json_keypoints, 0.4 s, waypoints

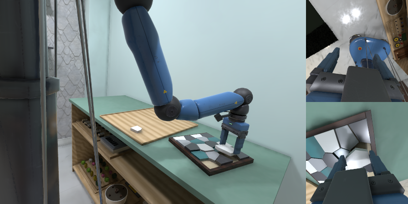R 164 -672 823, 0 1 -100, -95 -30 -1, 67. L 321 225 817, 0 0 -100, 0 -100 0, 94. Base. Camera -441 -263 1133, 97 -8 -23, -6 -99 11
{"right": {"points": [163.9, -672.7, 942.6, 206.0, -658.8, 822.9, 122.8, -684.9, 822.4]}, "left": {"points": [321.1, 224.6, 937.4, 321.1, 167.6, 817.4, 321.1, 281.6, 817.4]}, "base": [0.0, 0.0, 0.000]}

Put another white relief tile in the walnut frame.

{"right": {"points": [154.6, -683.4, 941.1, 191.5, -672.3, 821.0, 117.5, -695.2, 821.2]}, "left": {"points": [321.3, 225.1, 937.2, 321.2, 168.0, 817.2, 321.2, 282.0, 817.2]}, "base": [-0.1, -0.1, 0.000]}
